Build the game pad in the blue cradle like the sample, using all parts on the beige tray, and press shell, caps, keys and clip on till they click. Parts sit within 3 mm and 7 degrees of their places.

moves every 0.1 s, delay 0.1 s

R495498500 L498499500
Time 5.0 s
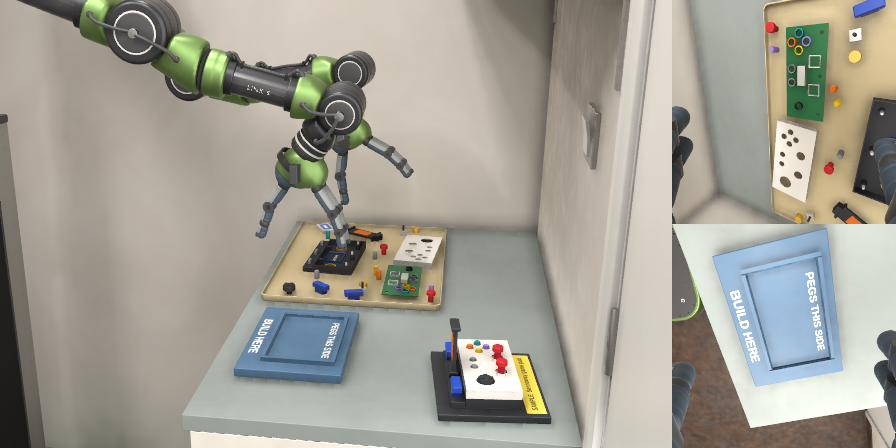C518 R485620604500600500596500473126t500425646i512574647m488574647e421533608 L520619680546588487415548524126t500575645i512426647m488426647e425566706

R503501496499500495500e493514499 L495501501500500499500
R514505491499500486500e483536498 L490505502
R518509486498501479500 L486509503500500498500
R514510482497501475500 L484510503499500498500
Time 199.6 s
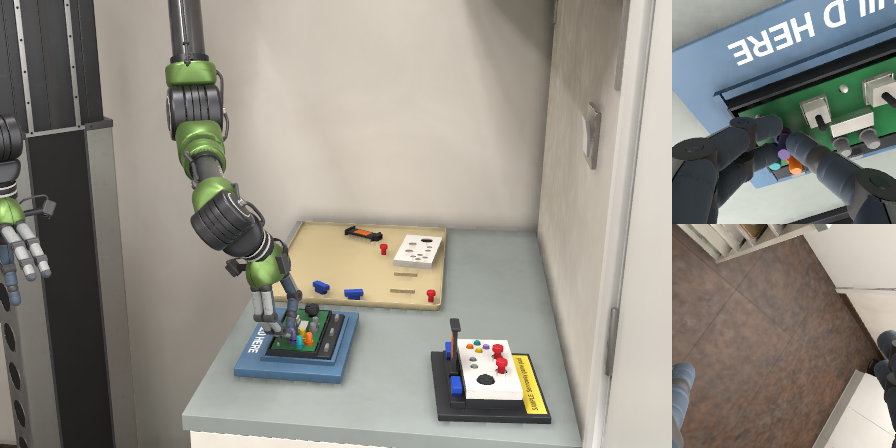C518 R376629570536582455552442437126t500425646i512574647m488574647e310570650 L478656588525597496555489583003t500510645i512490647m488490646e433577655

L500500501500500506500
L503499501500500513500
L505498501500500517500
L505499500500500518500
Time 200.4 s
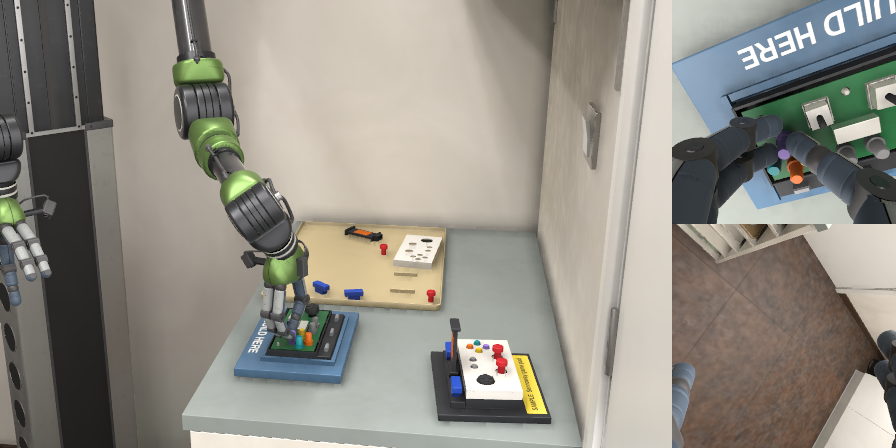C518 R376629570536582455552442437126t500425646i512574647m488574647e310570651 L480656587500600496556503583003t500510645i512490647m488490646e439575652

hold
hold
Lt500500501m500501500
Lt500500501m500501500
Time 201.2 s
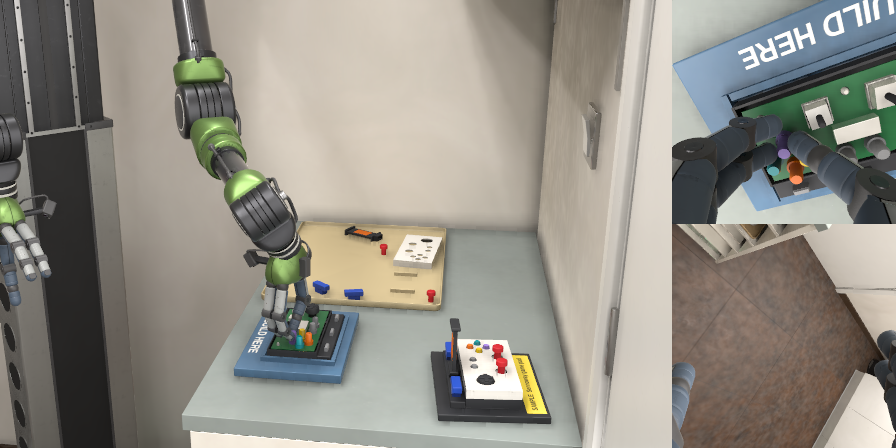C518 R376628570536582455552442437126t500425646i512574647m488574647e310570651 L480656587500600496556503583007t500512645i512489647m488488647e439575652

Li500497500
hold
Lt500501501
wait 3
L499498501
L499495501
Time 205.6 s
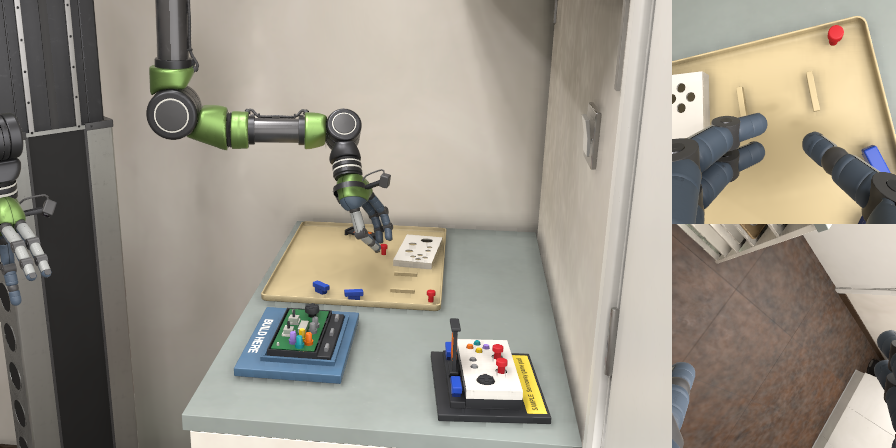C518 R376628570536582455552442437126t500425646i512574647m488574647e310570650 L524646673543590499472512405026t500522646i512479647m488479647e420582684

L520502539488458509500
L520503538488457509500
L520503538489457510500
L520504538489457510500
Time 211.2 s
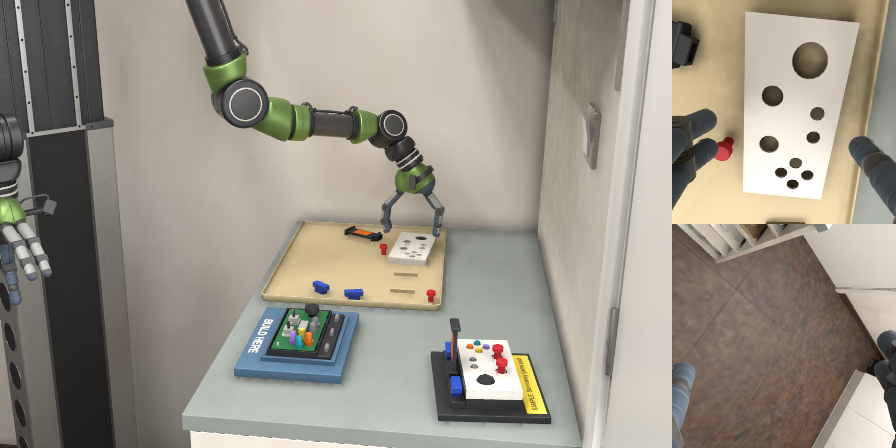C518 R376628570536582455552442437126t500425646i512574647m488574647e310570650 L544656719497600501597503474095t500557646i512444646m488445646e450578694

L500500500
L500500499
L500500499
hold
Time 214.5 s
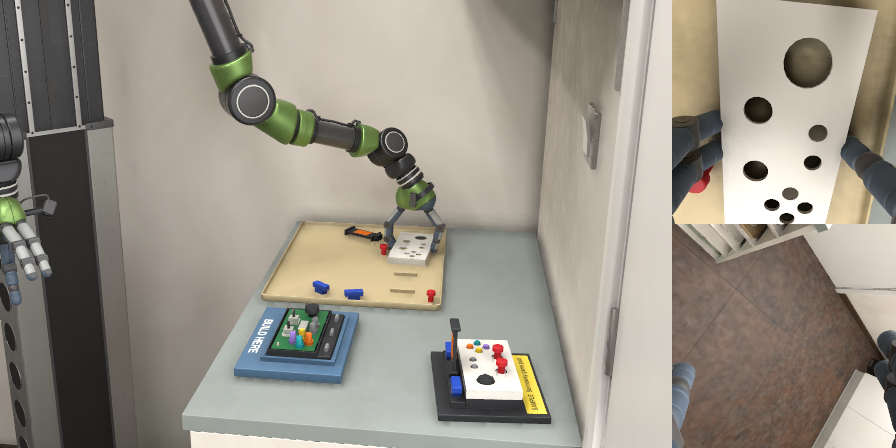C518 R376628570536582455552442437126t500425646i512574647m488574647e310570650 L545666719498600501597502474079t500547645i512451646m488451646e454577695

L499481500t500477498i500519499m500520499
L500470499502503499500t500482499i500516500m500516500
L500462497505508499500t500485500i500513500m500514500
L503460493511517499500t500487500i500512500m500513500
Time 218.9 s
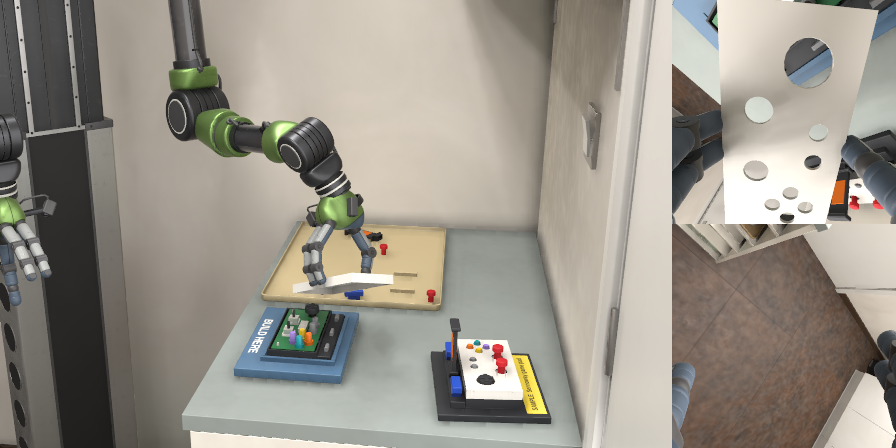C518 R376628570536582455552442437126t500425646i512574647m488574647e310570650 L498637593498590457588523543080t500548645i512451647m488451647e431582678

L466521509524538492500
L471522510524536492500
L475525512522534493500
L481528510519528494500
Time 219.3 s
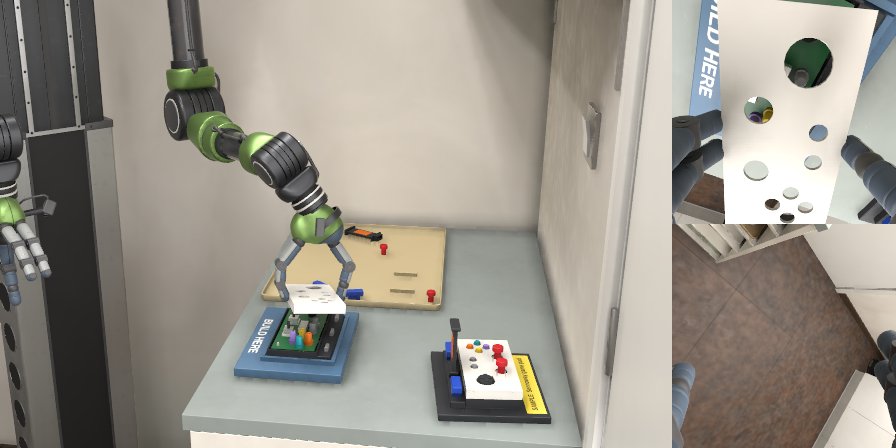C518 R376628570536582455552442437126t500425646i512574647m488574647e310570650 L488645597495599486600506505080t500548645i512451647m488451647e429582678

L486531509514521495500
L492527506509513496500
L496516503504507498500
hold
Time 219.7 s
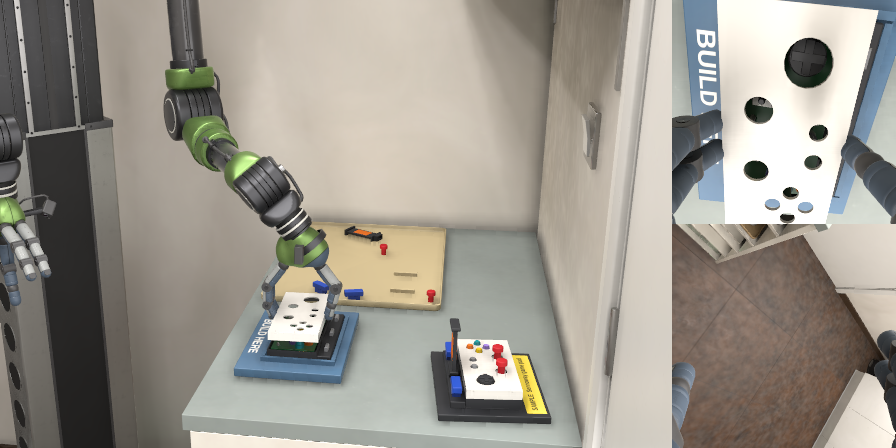C518 R376628570536582455552442437126t500425646i512574647m488574647e310570650 L484655600498600501599502486080t500548645i512451647m488451647e429582677

hold
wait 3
L500500502
hold
hold
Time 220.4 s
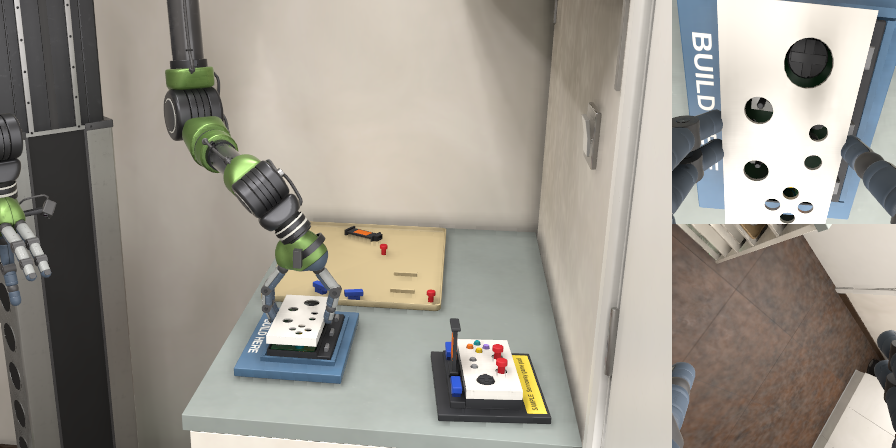C518 R376628570536582455552442437126t500425646i512574647m488574647e310570650 L485655600498600500599502485080t500548645i512451647m488451647e429582677

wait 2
L500500501
L500501502
hold
L500502502
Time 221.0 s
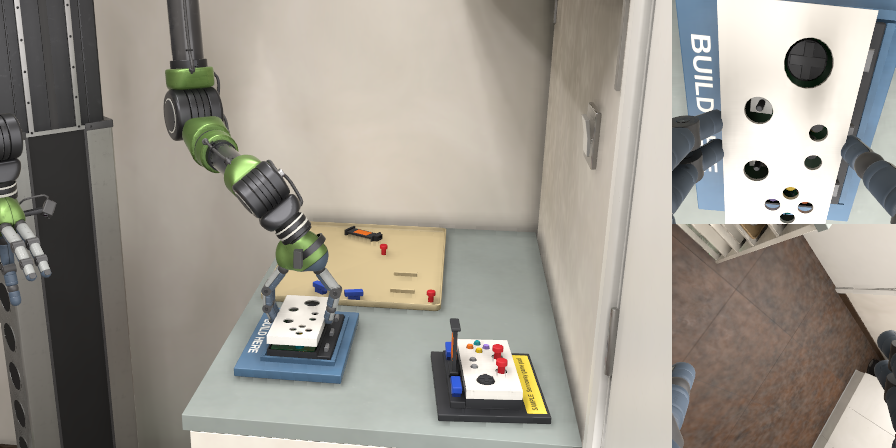C518 R376628570536582455552442437126t500425646i512574647m488574647e310570650 L485655600498600500599502485080t500548645i512451647m488451647e429582677

L500502501
L500503501
L500503500
L499503500
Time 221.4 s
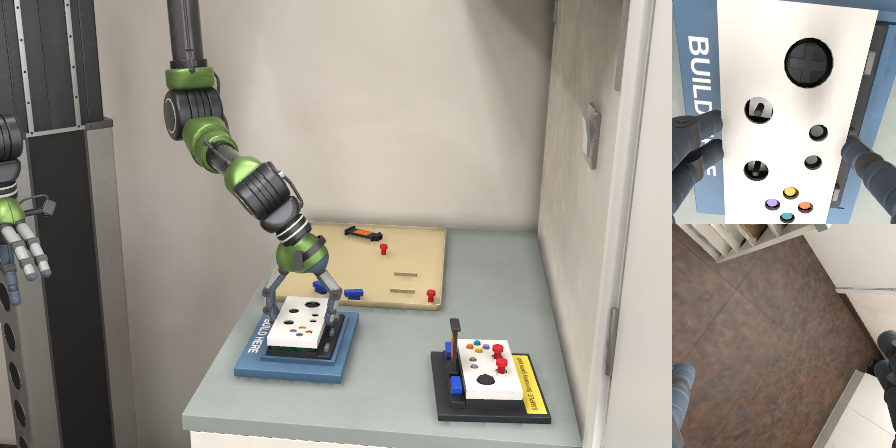C518 R376628570536582455552442437126t500425646i512574647m488574647e310570650 L485656600498600501599502485080t500548645i512451647m488451647e429582677

L499502501
L499502501
hold
hold
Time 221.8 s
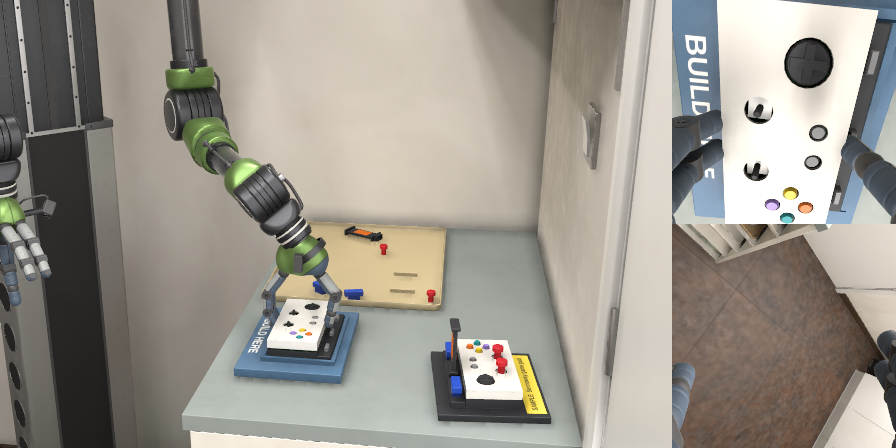C518 R376628570536582455552442437126t500425646i512574647m488574647e310570650 L485658600498600500599502485080t500548645i512451647m488451647e429582677

hold
Lt500487500i500510500m500510500
Lt500496500i500503500m500503500
Lt500501500i500499500m500499500
Lt500502500i500498500m500498500
Lt500503500i500497500m500497500
Lt500504500i500496500m500496500
Lt500506500i500495500m500495500
Li500497500m500497500
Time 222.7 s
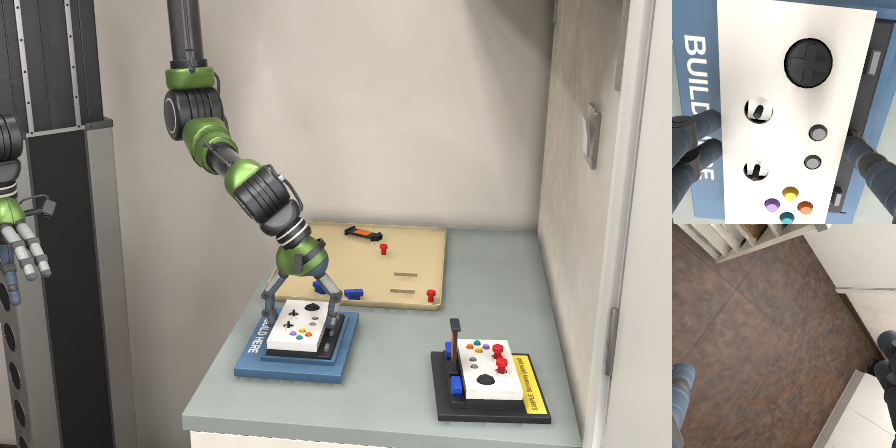C518 R376628570536582455552442437126t500425646i512574647m488574647e310570650 L485658600498600500599502485088t500552645i512447647m488447647e429582677

Lt500503500
hold
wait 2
L500488501
L498477501
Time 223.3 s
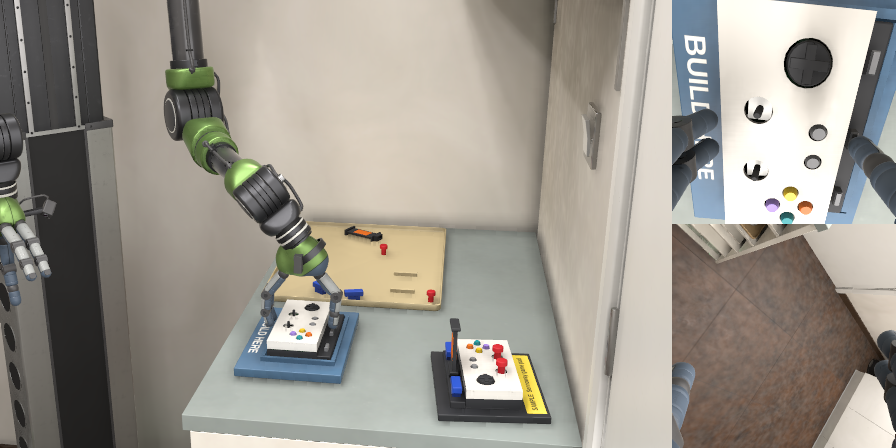C518 R376628570536582455552442437126t500425646i512574647m488574647e310570650 L485657600498600501599502485094t500556645i512445647m488445647e429582677

L489476502
L478484503
L469494504500500499500
L467500504
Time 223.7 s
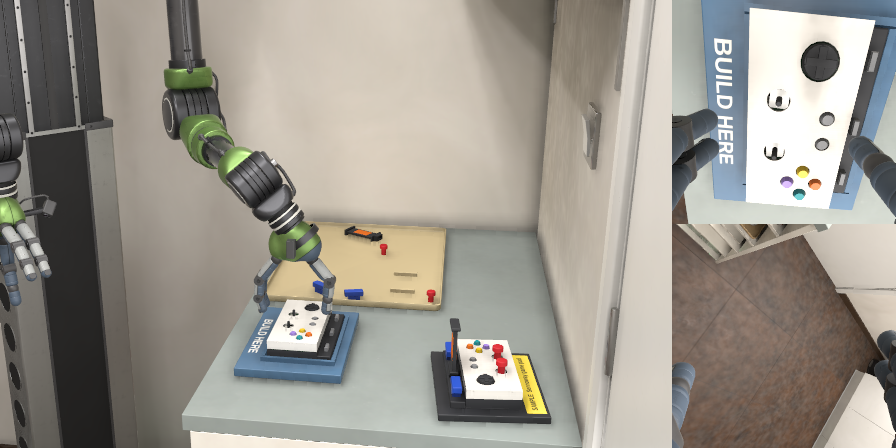C518 R376628570536582455552442437126t500425646i512574647m488574647e310570650 L479651601499600500599501485094t500556645i512445647m488445647e427582681

L470506504
L476510503
L485512503500500500500
L493511502
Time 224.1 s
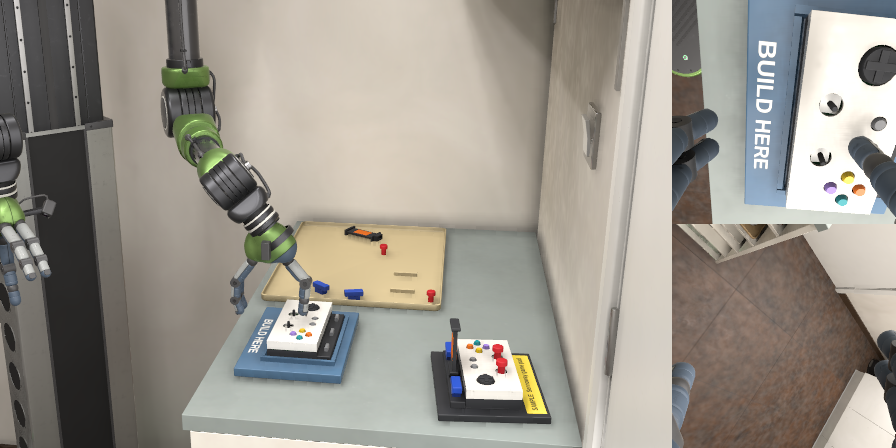C518 R376628570536582455552442437126t500425646i512574647m488574647e310570650 L470653602500600500599500485094t500556645i512445647m488445647e425582685

L498509501
L499509500
L499511500
L499515500
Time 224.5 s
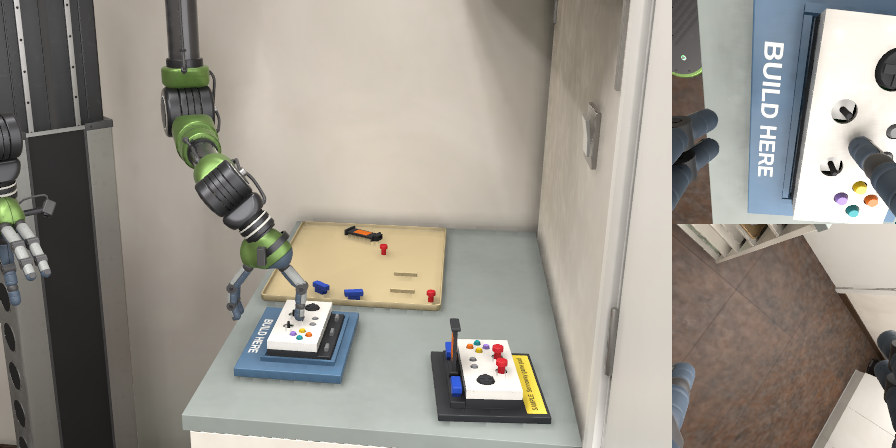C518 R376628570536582455552442437126t500425646i512574647m488574647e310570650 L470655602501600500599499485094t500557645i512445647m488445647e425582685

L500518501
L500520501t500499501
L501519501
Lt500499502
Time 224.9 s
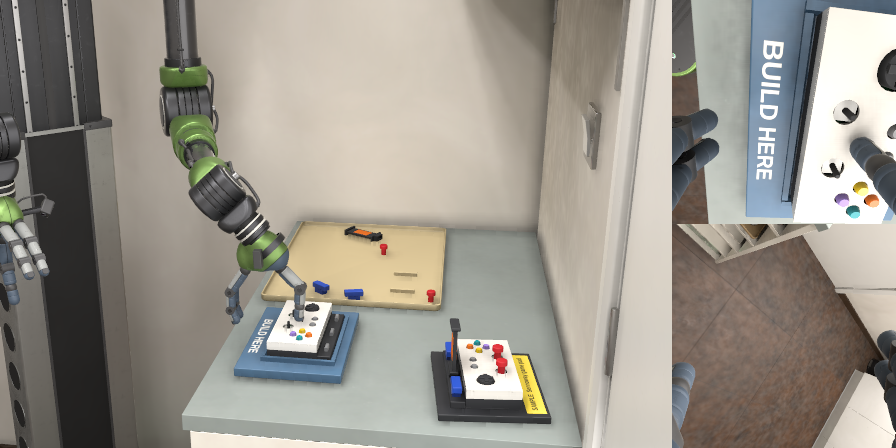C518 R375628571537581455551442437126t500425646i512574647m488574647e310570650 L469656602506600499599494486095t500557644i512445647m488445647e425582685

hold
hold
L501501501t500488502i500508500m500508500
L503487502501500508500t500485501i500512500m500512500
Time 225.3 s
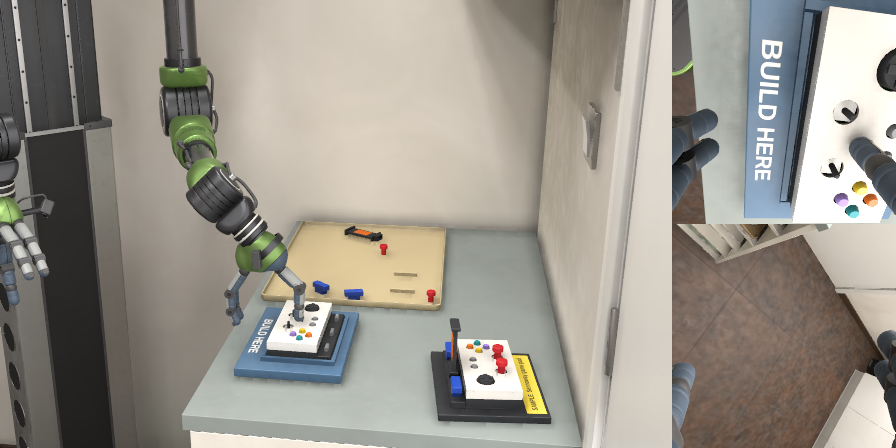C518 R375628571537581455552442437126t500425646i512574647m488574647e310570650 L469656602507600499599493486094t500557645i512446647m488446647e425582685

L511478506501497508500t500486501i500512500m500512500
L519474512500493505500t500488500i500512500m500512500
L528477520500488503500t500488500i500512500m500512500
L536482526500484502500t500488500i500512500m500512500
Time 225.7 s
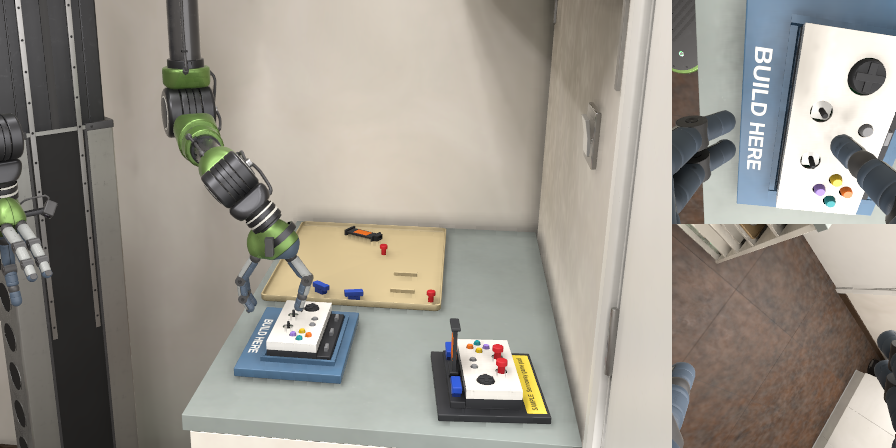C518 R377628570536582455552442437126t500425646i512574647m488574647e310570650 L475649605500600499600500493062t500540646i512461647m488461647e425582686

L543487530500481501500t500488500i500512500m500512500
L549490532501479501500t500488500i500512500m500512500
L552494533501477501500t500487500i500512500m500512500
L554496533501476501500t500496499i500503499m500503499
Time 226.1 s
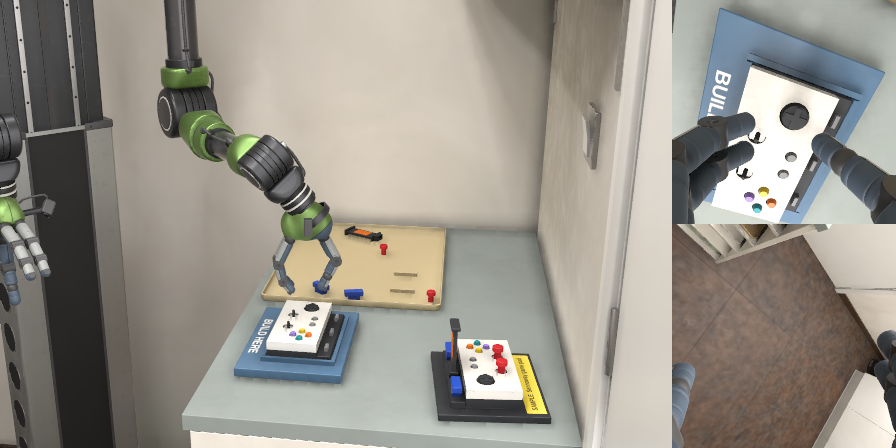C518 R376628570536582455552442437126t500425646i512574647m488574647e310570650 L491645616498600499599502517033t500525646i512475647m488475647e426582684

L554498534500475500500t500485495i500512497m500512497
L554499535500475500500t500498500i500503500m500503500
L554501536500475500500t500486495i500511497m500511497
L554502536500475500500t500503502i500500501m500500501
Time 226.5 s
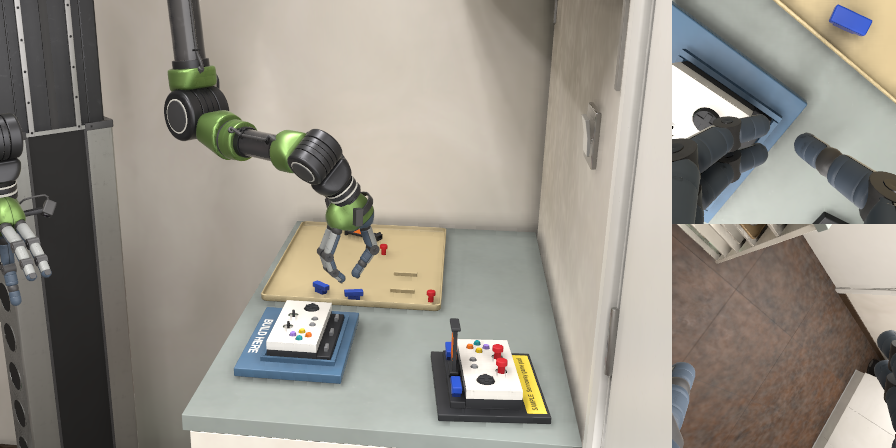C518 R376628570536582455552442437126t500425646i512574647m488574647e310570650 L510645627497600498589503545017t500516644i512482645m488482645e433582678

L553504535501476500500t500494498i500505499m500505499
L553507534501476500500t500507503i500497502m500497502
L551509533500477500500
L548511532500478499500
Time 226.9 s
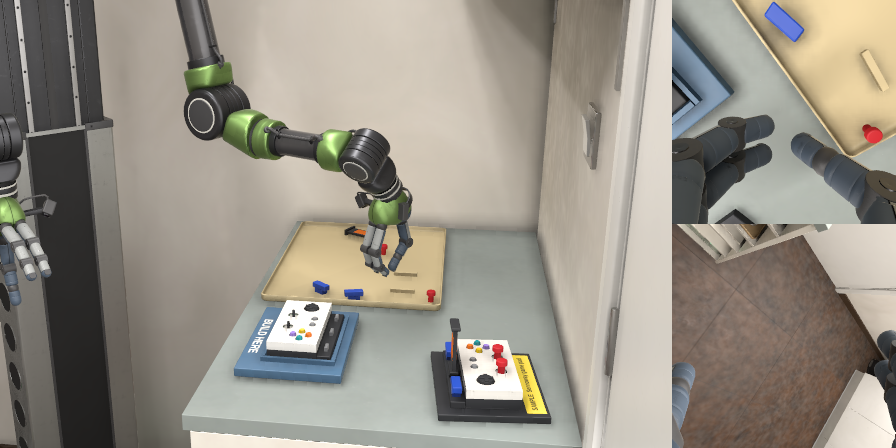C518 R376628570536582455552442437126t500425646i512574647m488574647e310570650 L529648639497600498572504569017t500517645i512483646m488483646e445579672

L543514529500481499500
L538516525500483499500
L529519520500487500500
L520519514500491500500
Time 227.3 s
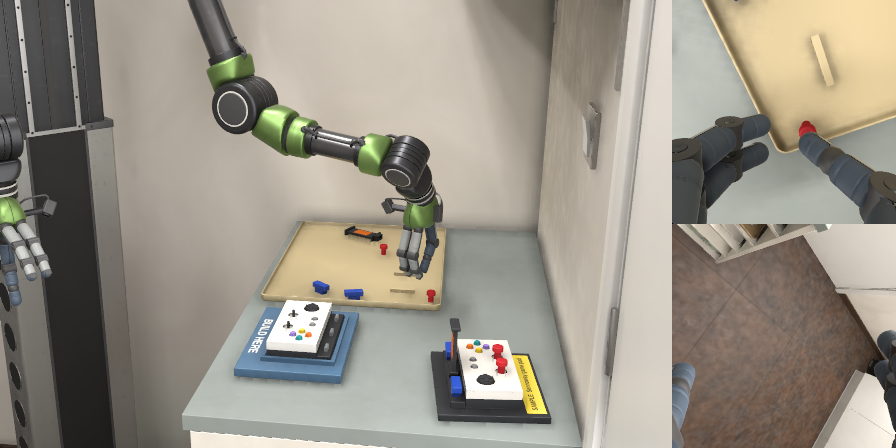C518 R376628570536582455552442437126t500425646i512574647m488574647e310570650 L543653647498600497556504583021t500519645i512482646m488482646e459575669

L510514508
L504506504
hold
hold
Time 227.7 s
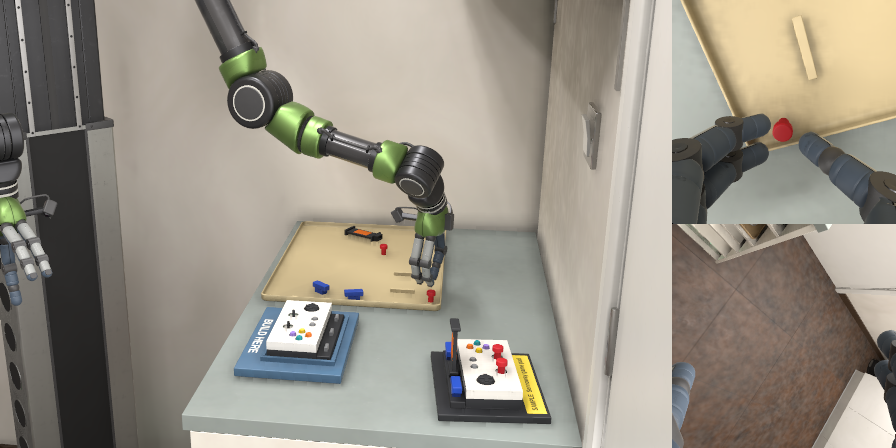C518 R377628570536582455552442437126t500425646i512574647m488574647e310570651 L546657649498600497553504585021t500519645i512482646m488482646e463573669

hold
hold
hold
L499506499
L498511499
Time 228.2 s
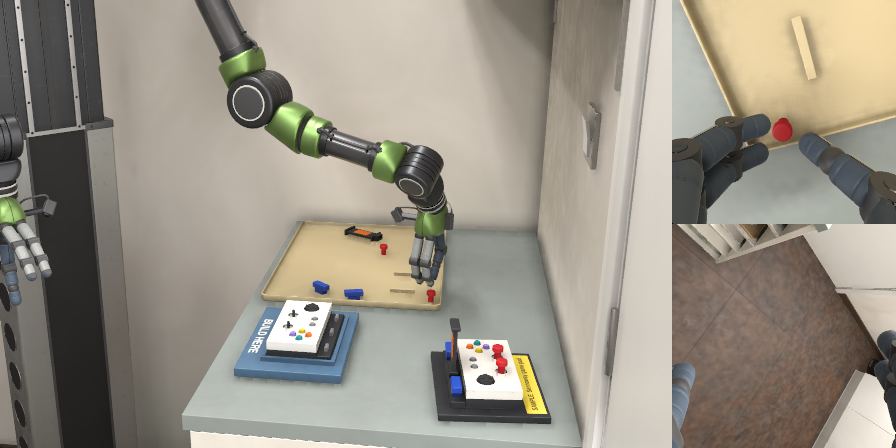C518 R376628570536582455552442437126t500425646i512574647m488574647e310570650 L546657649498600497553504585021t500519645i512482646m488482646e463573668

L498515499
L499515499
L499513500
L499510500
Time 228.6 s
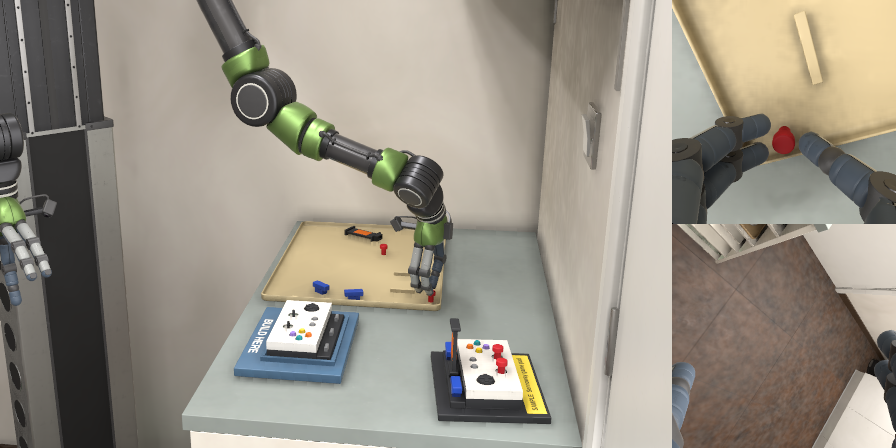C518 R376628570536582455552442437126t500425646i512574647m488574647e310570651 L546663649498600497553504585021t500519645i512482646m488482646e466571667

hold
L499502500
hold
hold
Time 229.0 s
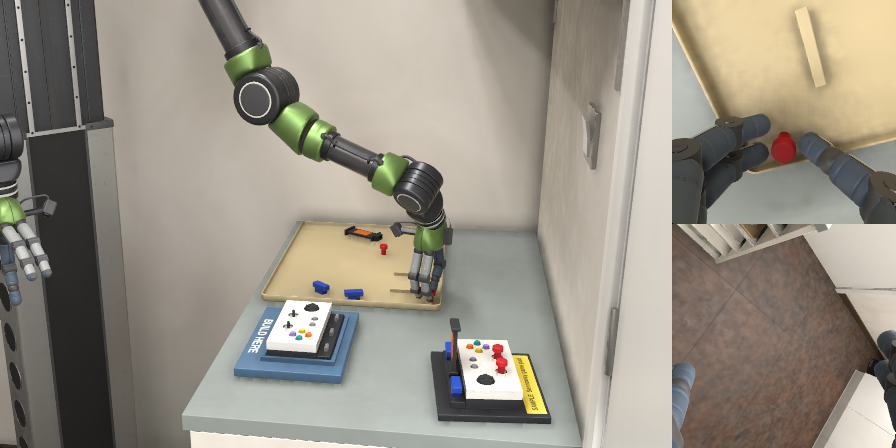C518 R376628570536582455552442437126t500425646i512574647m488574647e310570651 L546665649498600497553504585021t500519645i512482646m488482646e466571667

hold
Lt500495500i500505500m500505500
hold
Lt500495500
hold
Lt500497500m500504500
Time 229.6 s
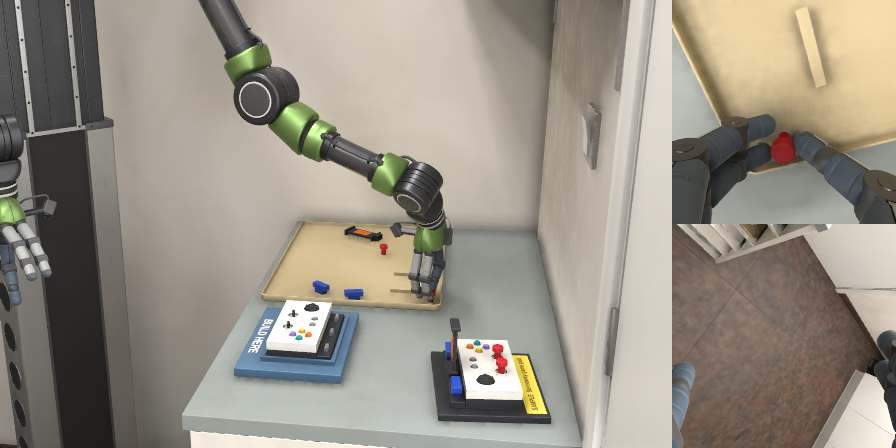C518 R376628570536582455552442437126t500425646i512574647m488574647e310570651 L546665649498600497553504585013t500515646i512486647m488485647e466571667

Lt500496499m500505499
Lt500495499m500507499
Lt500495499m500508498
Lt500495498m500509497
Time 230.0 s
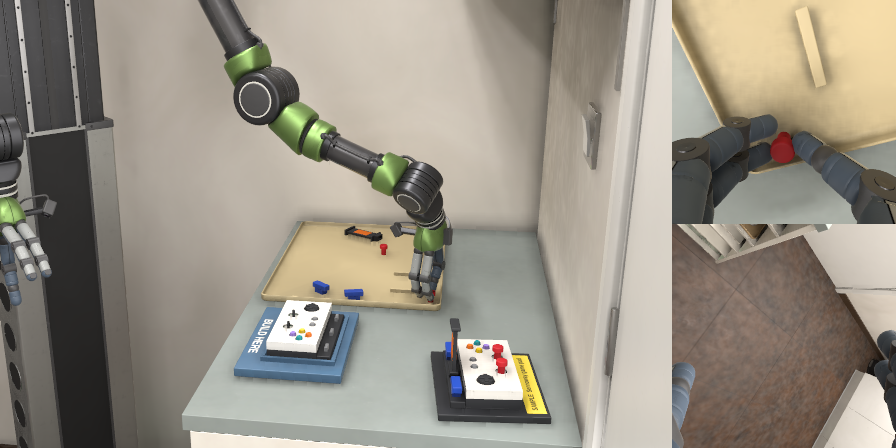C518 R376628570536582455552442437126t500425646i512574647m488574647e310570651 L546664649498600497553504585011t500514646i512487646m488486648e466571667

Lt500495498m500510496
hold
hold
L500488500
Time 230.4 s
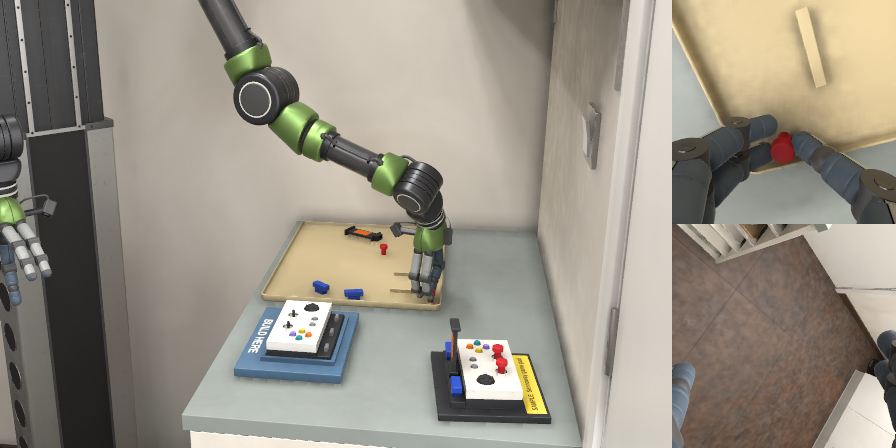C518 R376628570536582455552442437126t500425646i512574647m488574647e310570651 L546665649498600497553504585011t500514646i512487646m488487647e466571667

L498476500
L493466496500501500500
L484465491500503500500
L471467482500506500500
